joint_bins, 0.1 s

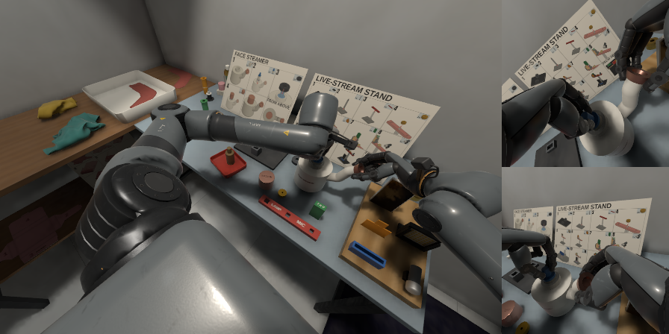R joints 45 51 -51 119 54 -45 75, 559 35 962, -15 67 -73, 98 22 0, 26, tips 17 23 123, 25 65 124, 6 66 124, -14 61 121. L joints 46 65 -48 129 42 -83 71, 553 153 956, 1 0 -100, -100 -3 -1, 10, tips 17 -31 124, 24 -58 124, 6 -57 125, -14 -43 57. Torso joints 606. Base. Head 42 50. Camera 108 52 1357, 48 43 -76, 67 -74 0

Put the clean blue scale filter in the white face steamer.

128 128 128 128 128 128 128 29 128 128 128 128 128 128 128 128 128 128 128 128 126 128 127 127 126 129 128 0 128 128 128 128 128 128 128 128 128 128 128 128 128 128 128 128 128 128
